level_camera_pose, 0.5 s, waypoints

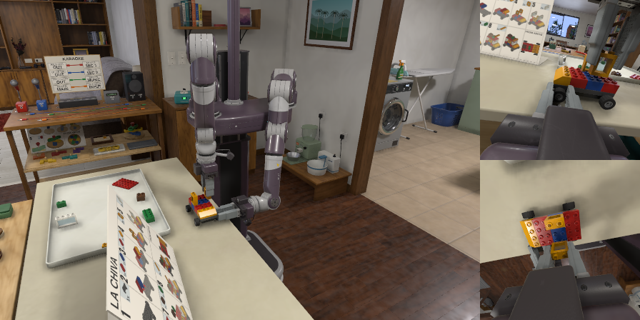R -116 568 992, 0 100 0, -44 0 90, 31. L -73 639 943, -89 -1 -46, -46 1 89, 27. Base. Camera 662, 0 41 91, 100 -1 0
R471642498500600500456500590031 L482660486411499454454501589027 B500500500

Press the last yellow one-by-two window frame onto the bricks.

R470645498500600500456500590000 L482660486411499454454501589000
